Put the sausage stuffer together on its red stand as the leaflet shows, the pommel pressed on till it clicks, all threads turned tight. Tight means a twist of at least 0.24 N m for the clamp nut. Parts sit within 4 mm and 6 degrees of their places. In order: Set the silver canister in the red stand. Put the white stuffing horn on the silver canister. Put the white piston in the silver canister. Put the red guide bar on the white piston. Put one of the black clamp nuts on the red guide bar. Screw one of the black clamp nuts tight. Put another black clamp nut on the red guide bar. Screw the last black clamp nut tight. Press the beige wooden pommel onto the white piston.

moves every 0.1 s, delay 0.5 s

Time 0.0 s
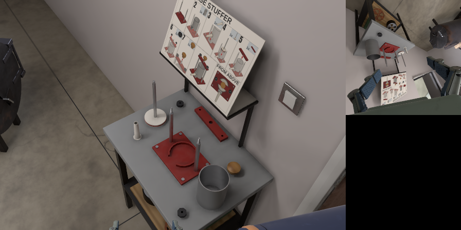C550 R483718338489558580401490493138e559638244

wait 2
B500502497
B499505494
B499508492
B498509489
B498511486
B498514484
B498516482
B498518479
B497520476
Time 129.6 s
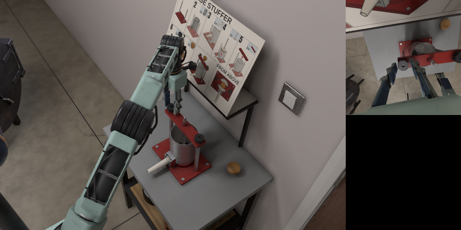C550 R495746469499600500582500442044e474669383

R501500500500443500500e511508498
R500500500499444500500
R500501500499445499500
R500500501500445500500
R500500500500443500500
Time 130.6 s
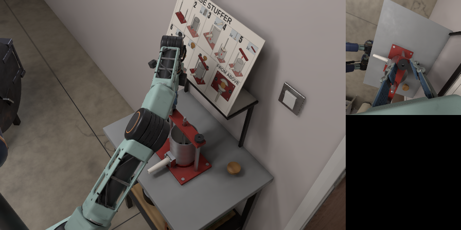C550 R495746468499600500508500600044e483675381

R500500500500499500463
hold
hold
R500500500500506500500
R500500499500526500500
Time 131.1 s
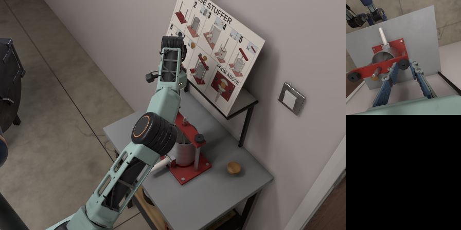C550 R495746469499600500442499581033e486677381

R500500499499546500500
R500500499499554500500
R500500499500555500500
R500500500500556500500e494496502
R500500500499556500500
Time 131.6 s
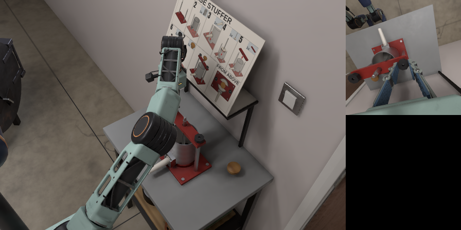C550 R495746468499600500456499590032e486677381

R500500500500556500500
R500500500500557500500
R500500501500557500500
R500500501500556500500
R500500501500557500500
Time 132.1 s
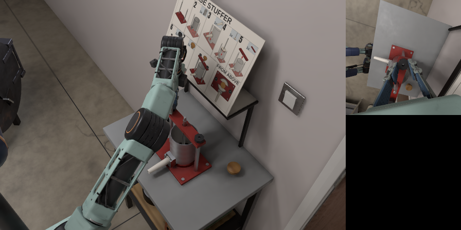C550 R495746468499600500555501583032e482674381

R500500501500557500500
R501500501500557500500
R501500501500557500500e494497501
R501500501500556500500
R501500501501555500500
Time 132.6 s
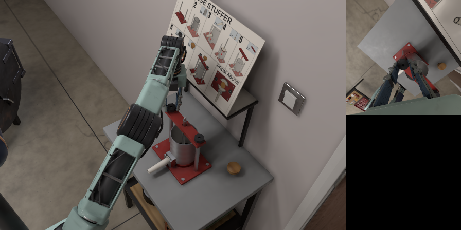C550 R495746468499600500600501492032e476670382

R502500501500557500500
R502500501500557500500
R502500500500557499500
R502500500500556499500
R502500500500557499500
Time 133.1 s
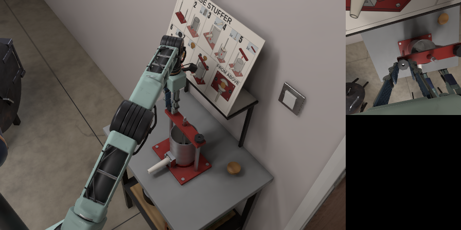C550 R494746468499600500542501409032e472668384

R502500499500557499500
R502500499500556499500
R502500499499556499500e493500503
R501500499499557499500
R501500499499551499500
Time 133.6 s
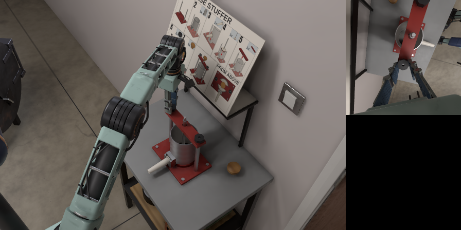C550 R495747469499600500441499419032e466667386

R501500499499531500500
hold
hold
R500499499499500500512
hold
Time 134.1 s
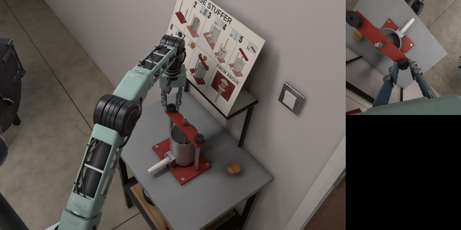C550 R495747469499600501400499510032e462667388

hold
R500501500
hold
R500500500500485500500
R499500500500462500500
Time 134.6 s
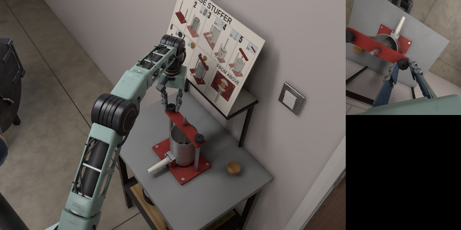C550 R495746468499600500402499518042e461667388

R499500500500448500500
R500500500500445500500
R501500500500444500500
R500500500500444500500
R500500500500444500500
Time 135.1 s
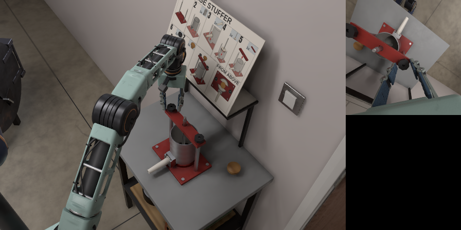C550 R495746468499600500400499491044e462667388

R500500500500444500500e512503495
R500500500500444500500
R501500500500444500500
R500500500499444500500
R500501500499444500500
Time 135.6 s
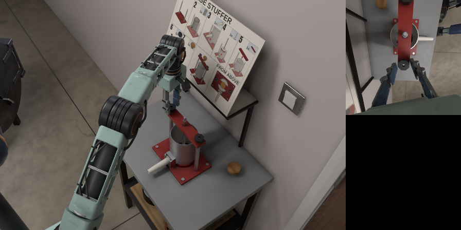C550 R495746468500600500457500410044e467667386

R500501500500444500500
R500500499500444500500
R500499500500444500500
R500500501499445500500
R500500500499444500500e512506498
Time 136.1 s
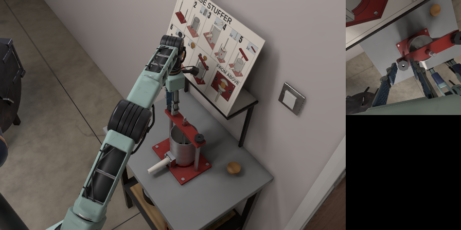C550 R495747469500600500558500419045e472669384

R500501500500444500500
R501500500500445500500
R500500500500444500500
R500500500500443500500
R500500500499444500500
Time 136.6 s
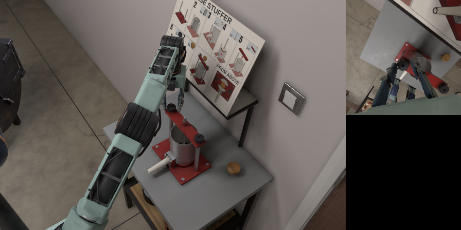C550 R495746468500600500599500511045e477671382

R500500500499444500500
R499501500500445500500e510508498
R500500499500445500500
R500500500500444500460
R500500501500459500460
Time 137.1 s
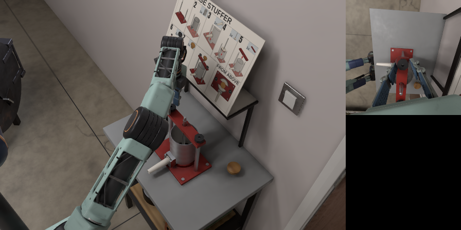C550 R495746468499600500539500592045e482674381

R500500500500481500460
R500500500500496500464
hold
hold
hold
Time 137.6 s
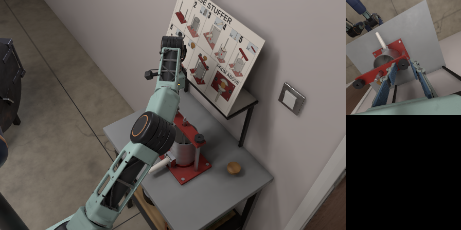C550 R495746468499600500446500584036e486677381

R500500499500515500500
R500500499500537500500
R500500499499551500500
R500500499499556500500e494496502
R500500499500556500500
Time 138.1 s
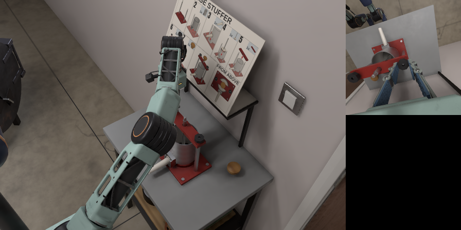C550 R495746468499600500443500582032e486677381

R500500500500557500500
R500500500500557500500
R500500500500556500500
R500500500500555500500
R500500501500555500500
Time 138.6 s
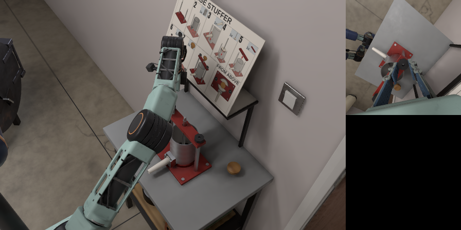C550 R495746468499600500528500596032e483674381

R500500501500556500500
R500500501500556500500
R501500501500556500500e494498502
R501500501500557500500
R501500501500556500500
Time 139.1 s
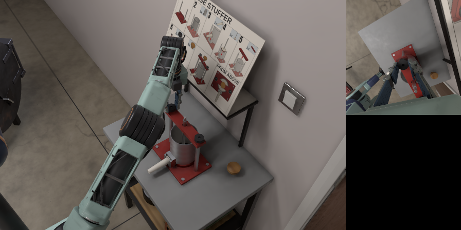C550 R495747468499600500597501522032e478671382

R501500501500556500500
R502500501500556500500
R502500501500557499500
R502500500500557499500
R502500500500556499500
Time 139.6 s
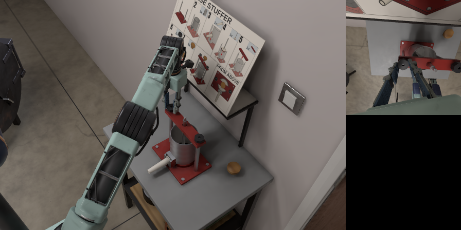C550 R494747468499600500567501426032e473669383

R502500500500557499500
R502500500500556499500
R502500499500555499500e494499502
R502500499500555499500
R502500499500557499500
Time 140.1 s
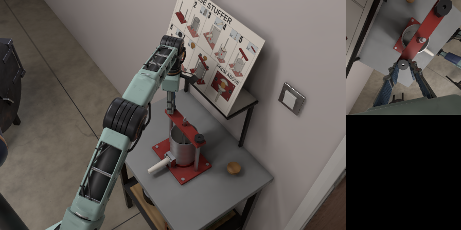C550 R494747468499600500468500405032e467668385

R501500499499557500500
R501500499499541500500
R501500499499518500500
R501500499499504500500
hold
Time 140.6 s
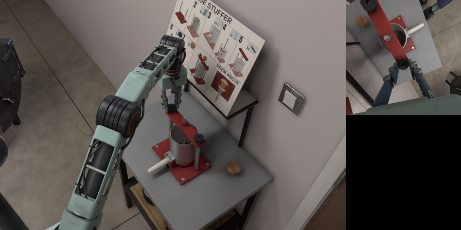C550 R495747469499600501402499481032e463667387

R500500499499500500512
hold
hold
R500500500
hold
